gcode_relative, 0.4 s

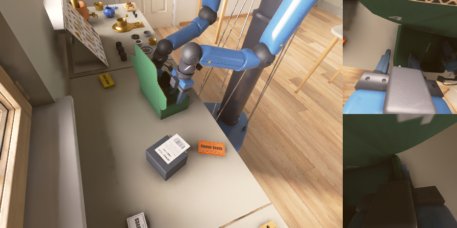R 520 -131 25, 49 -1 -87, -1 -100 0, 14. L 479 94 120, 14 -12 -98, 0 -99 12, 50. Base. Camera 829 586 710, -36 -53 -76, -86 51 5

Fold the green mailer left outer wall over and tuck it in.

T1 G91 G1 X0.0 Y0.0 Z0.0 A0.0 B0.0 C0.0 S12.3
T2 G91 G1 X9.3 Y-11.9 Z-31.2 A2.0 B-4.9 C0.2 S50.3
